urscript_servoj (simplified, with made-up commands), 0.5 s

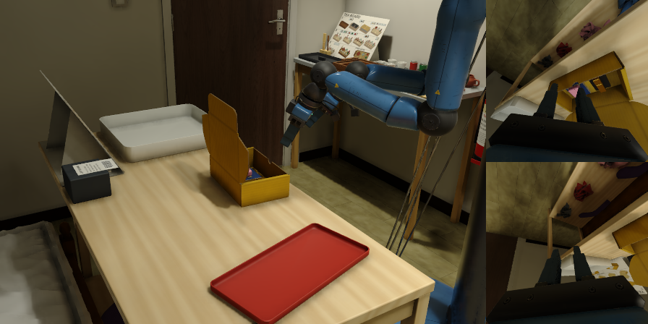R joints -25 -13 112 -16 -65 27, 468 -97 121, 62 1 -78, -1 100 0, 26. L joints -15 -5 112 -6 -84 15, 485 130 135, 42 0 -91, 0 100 0, 36. Torso joints 757. Base. Camera 137 1472 663, 31 -86 -40, -94 -34 0
right: servoj([-0.4359, -0.2221, 1.9631, -0.2851, -1.1316, 0.4688])
right: rq_move(184)
left: servoj([-0.2678, -0.0802, 1.9596, -0.1123, -1.4576, 0.2535])
left: rq_move(157)
set_torso([0.757])
set_base([0.000, 0.000, 0.0000])

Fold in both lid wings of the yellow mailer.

right: servoj([-0.4282, -0.2211, 1.9603, -0.2786, -1.1282, 0.4617])
left: servoj([-0.2712, -0.0743, 1.9525, -0.1149, -1.4589, 0.2581])
set_base([0.011, -0.024, 0.0778])
